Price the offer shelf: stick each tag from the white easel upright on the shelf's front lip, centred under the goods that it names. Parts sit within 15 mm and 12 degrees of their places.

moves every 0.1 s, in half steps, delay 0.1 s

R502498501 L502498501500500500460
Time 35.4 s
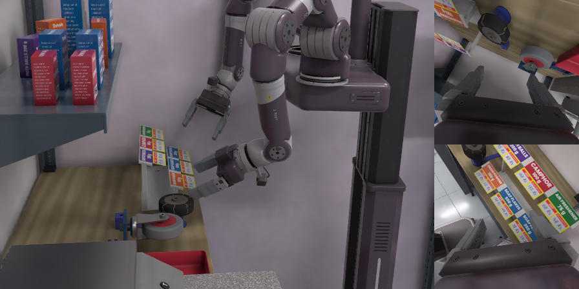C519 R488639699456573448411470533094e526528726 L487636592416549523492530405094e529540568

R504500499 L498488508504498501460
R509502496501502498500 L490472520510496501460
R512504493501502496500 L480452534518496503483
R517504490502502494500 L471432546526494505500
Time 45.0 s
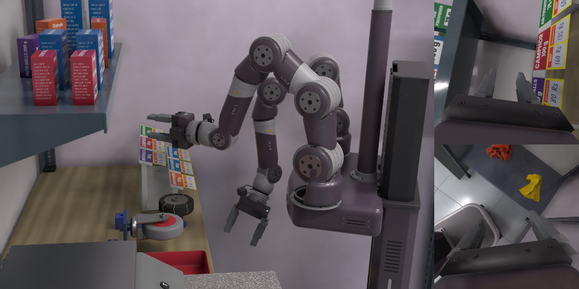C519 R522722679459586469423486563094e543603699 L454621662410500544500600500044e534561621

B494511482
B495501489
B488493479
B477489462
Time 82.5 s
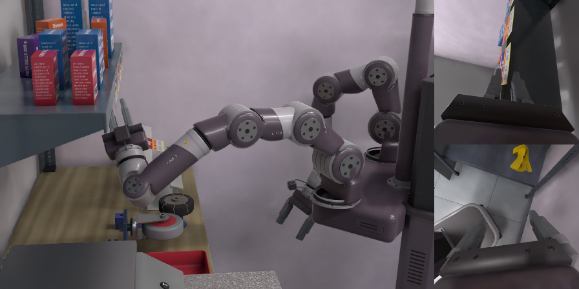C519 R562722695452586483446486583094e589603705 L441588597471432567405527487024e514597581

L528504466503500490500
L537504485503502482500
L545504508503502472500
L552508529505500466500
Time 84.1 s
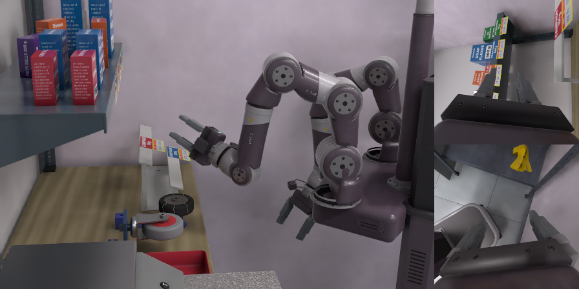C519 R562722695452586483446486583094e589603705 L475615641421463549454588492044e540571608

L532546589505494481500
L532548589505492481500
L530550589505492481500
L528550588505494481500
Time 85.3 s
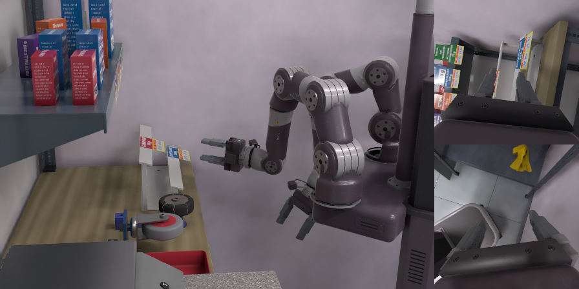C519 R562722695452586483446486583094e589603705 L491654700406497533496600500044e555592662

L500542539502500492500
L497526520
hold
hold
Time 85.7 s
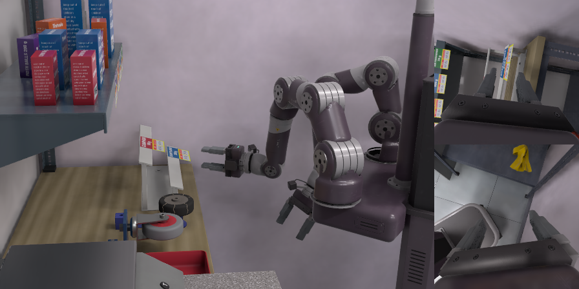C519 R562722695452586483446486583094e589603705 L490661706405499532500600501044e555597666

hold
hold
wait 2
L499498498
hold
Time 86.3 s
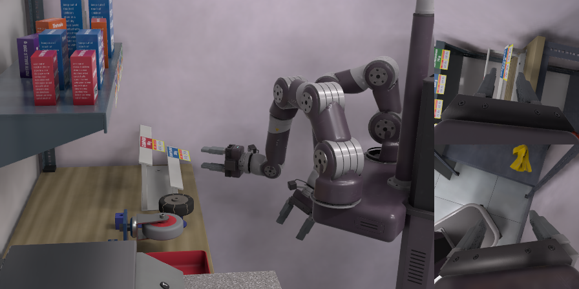C519 R562722695452586483446486583094e589603705 L490661706405500533500600500044e555597666

hold
L501498496
hold
L499498498500500500490
L484498498
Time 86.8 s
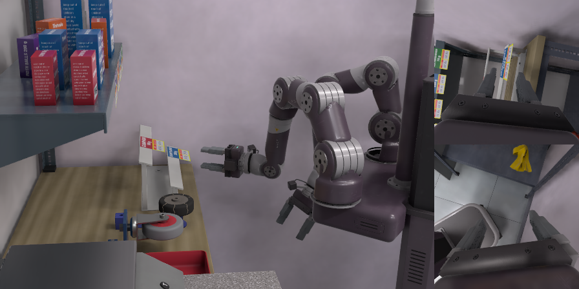C519 R562722695452586483446486583094e589603705 L490661706405500533500600500044e554597665

L470498496
L460498493
L455498492
L460498493
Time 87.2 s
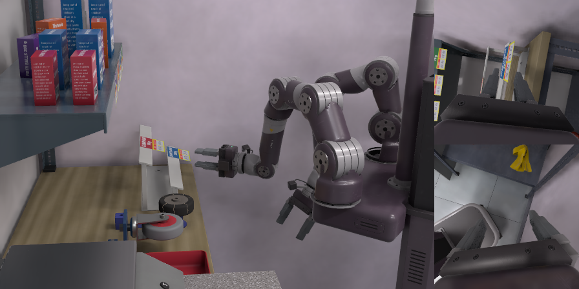C519 R562722695452586483446486583094e589603705 L484661705405500532500600500034e550598664

L472498495
L486498496
L497498497
hold
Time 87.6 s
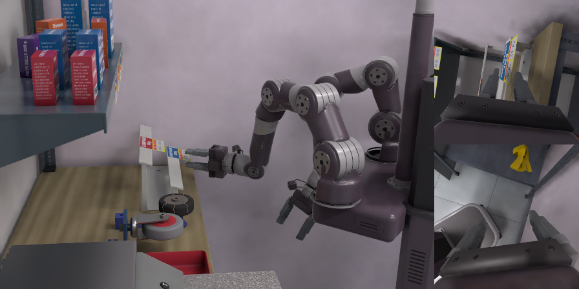C519 R562722695452586483446486583094e589603705 L477661705405500533500600500034e546598663

L502498499500498500466
L501498498
hold
hold
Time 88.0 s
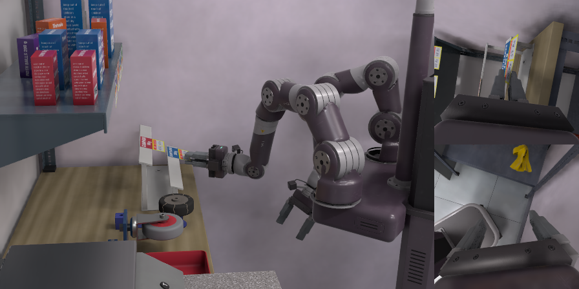C519 R562722695452586483446486583094e589603705 L477661705405500532500600500000e546598663

hold
hold
L506478500499500502500
L513452499
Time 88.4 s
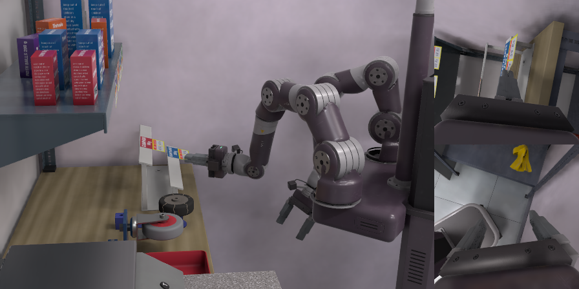C519 R562722695452586483446486583094e589603705 L477661704405500532500600500000e546598663

L519426497499500504500
L524408488498500506500
L518408463499500510500
L508418434501500513500
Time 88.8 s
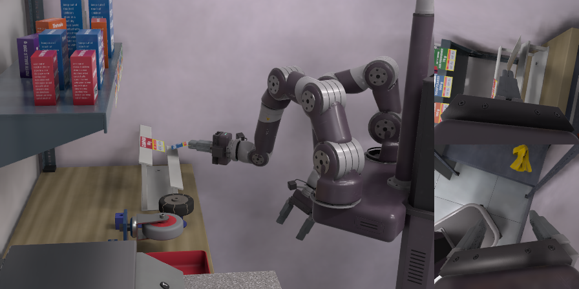C519 R562722695452586483446486583094e589603705 L481646703405497532497600499000e551587658

L495438412500500515500
L488456399498500516500
L487464395497498518500
L487466393499498518500
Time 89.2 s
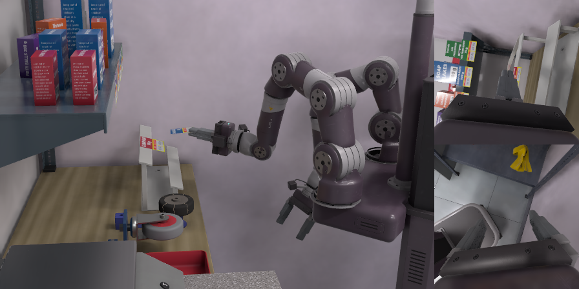C519 R562722695452586483446486583094e589603705 L481633686406488533487599498000e551577646

L487466393499498518500
L486466391499498518500
L486466393499500518500
L487466393499500518500
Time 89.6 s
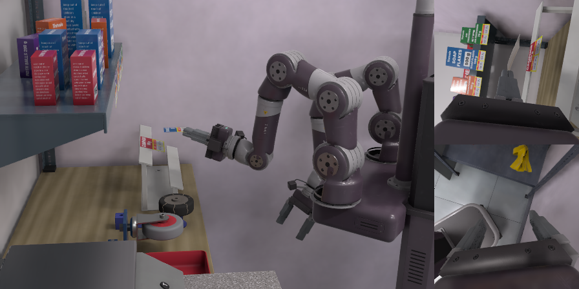C519 R562722695452586483446486583094e589603705 L478625660409475533473596497000e545573628

L487464393499498520500
L485464394499498520500
L484464396499498520500
L487464395499498520500
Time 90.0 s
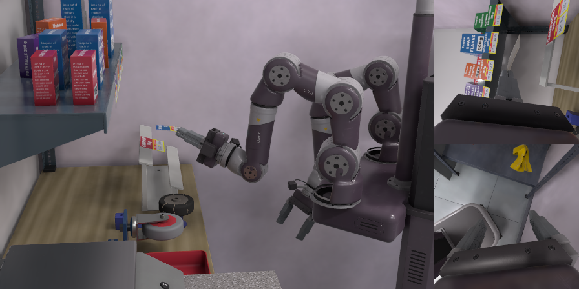C519 R562722695452586483446486583094e589603705 L475618640413465534461592496000e542573616

L486464397498498522500
L484462396498498522500
L484462398498498522500
L484462398498498524500
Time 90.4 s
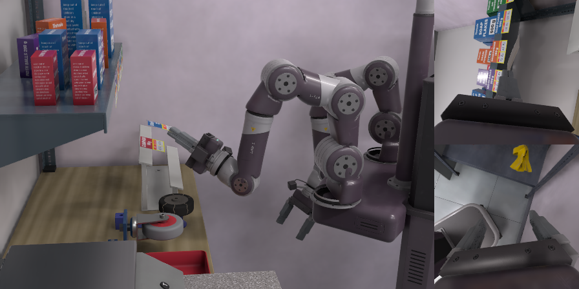C519 R562722695452586483446486583094e589603705 L471611617419452534447584494000e540574601

L484460398498498524500
L482458400499498527500
L479456401498498529500
L478456405498498531500
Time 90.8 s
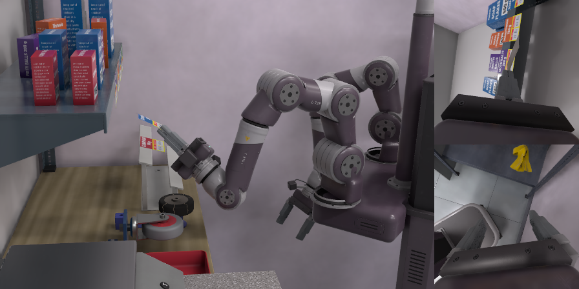C519 R562722694452586483446486583094e589603705 L467602595430438535432573492000e537578588

L476456411497496534500
L474454420496496536500
L470454434496496536500
L466460449499496535500
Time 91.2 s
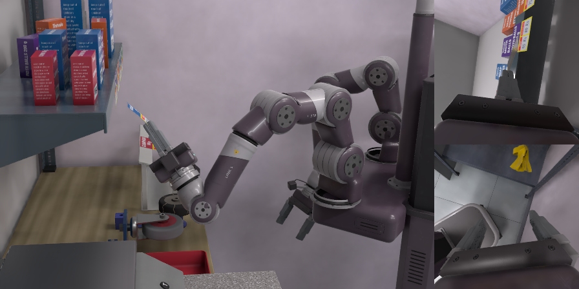C519 R562722694452586483446486583094e589603705 L460592573450422537414550488000e532593577

L457472466500498529500
L452482479500498523500
L453488489500498516500
L461494498501498511500
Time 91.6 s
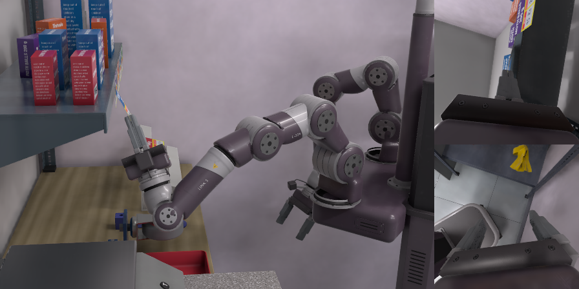C519 R562722694452586483446486583094e589603705 L451587565467414539406531487000e521606573

L479496503
hold
hold
L501496502
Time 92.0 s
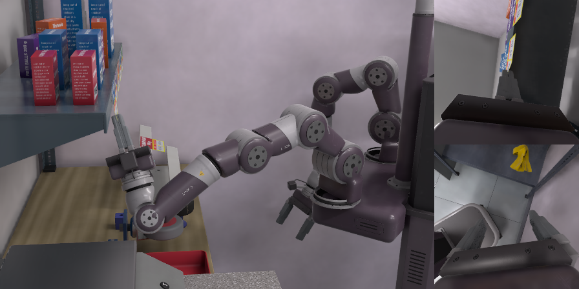C519 R562722695452586483446486583094e589603705 L447587565469413539405528486000e519609573

hold
hold
L503498503
hold
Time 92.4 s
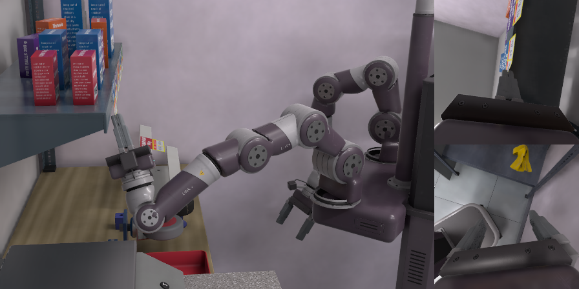C519 R562722694452586483446486583094e589603705 L446587565469413538405528486000e519609573

L503498503
hold
hold
L504496501
L502496501
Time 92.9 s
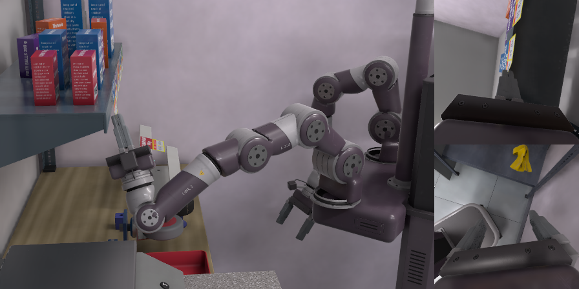C519 R562722694452586483446486583094e589603705 L446587565469413538405528486000e519609573

L498496499
Re498500499 L494496498e496518499
L494496500
L494496500
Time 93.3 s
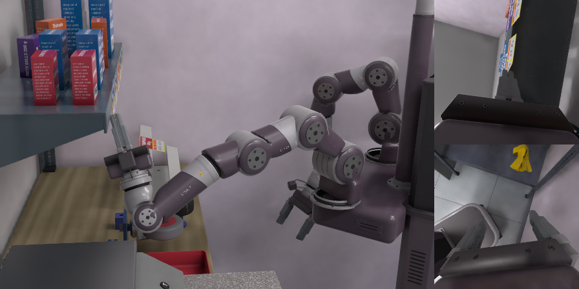C519 R562722695452586483446486583094e589603705 L445586565469413538405527486000e518611573

hold
hold
L496496499501498498524
hold
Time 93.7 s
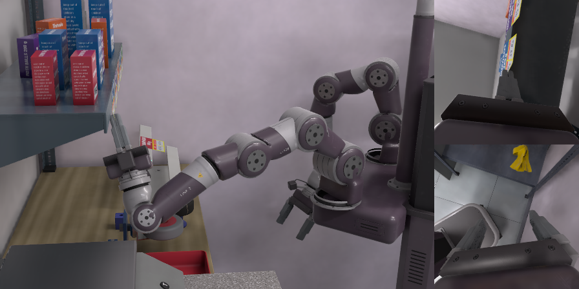C519 R562722694452586483446486583094e589603705 L445587565470413538405527487001e518612573

hold
hold
L502502499500500500500
L510502486
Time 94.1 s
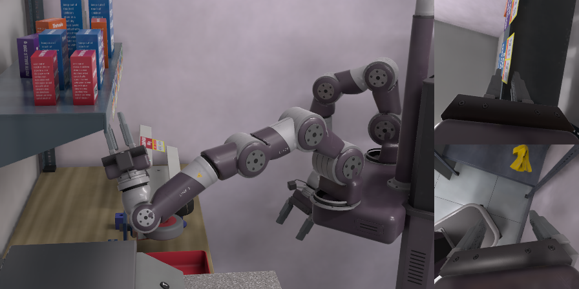C519 R562722694452586483446486583094e589603705 L444587565469413538405528486024e518612573

L518508472
L529510470500500492500
L534510480503502482500
L543504501505502474500
